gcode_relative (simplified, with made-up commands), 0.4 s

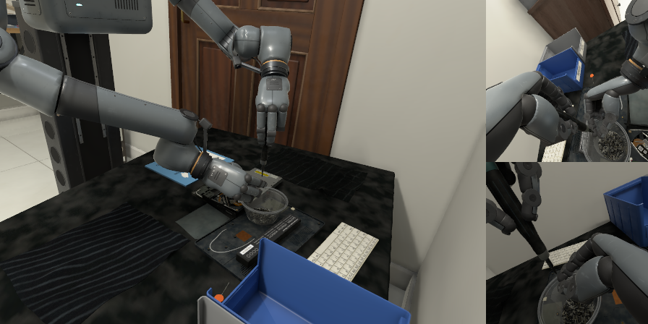R 575 65 603, 30 81 -50, 94 -34 1, 0, tips 17 39 123, 24 51 124, 6 44 71, -13 40 63. L 572 71 723, 6 2 -100, -55 83 -2, 8, tips 17 -34 123, 24 -58 124, 6 -59 124, -14 -43 56. Base. Camera 883 -468 960, -50 74 -44, 81 59 7

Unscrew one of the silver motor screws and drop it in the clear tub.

T1 M100 (thumb) 0.0 -0.9 0.1
T1 M100 (index) -0.1 1.2 -0.4
T2 G91 G1 X-7.4 Y3.3 Z0.7 A0.0 B0.0 C0.0 S0.0
